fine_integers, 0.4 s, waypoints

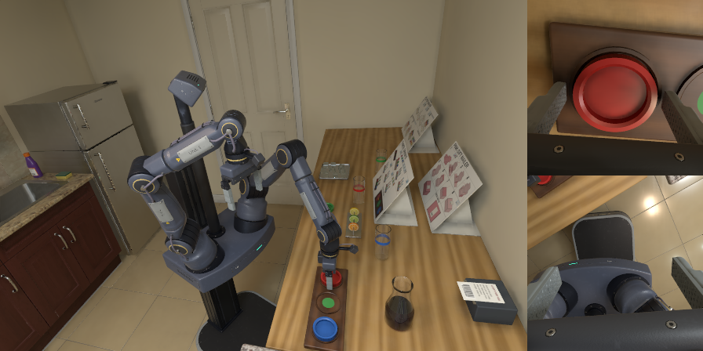R 359 -116 505, 0 0 -100, 0 -100 0, 110. L 498 117 38, 0 0 -100, 42 -91 0, 95. Base. Camera 952 -629 991, -62 62 -48, 75 64 -13
35928,-11587,50452,31414,1,-32,11000,49799,11722,3775,-30646,-6702,-2,9479,0,0,0

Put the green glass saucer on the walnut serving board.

35973,-11613,50435,31413,1,-18,11000,49414,12469,5606,-30712,-6714,-62,10242,-1,0,0
